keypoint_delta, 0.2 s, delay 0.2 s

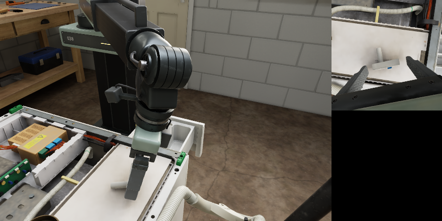R -59 388 375, -24 97 4, 3 -3 100, 102. Camera 426, 1 52 85, 100 -2 0

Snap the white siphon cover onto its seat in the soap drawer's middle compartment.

R500520500
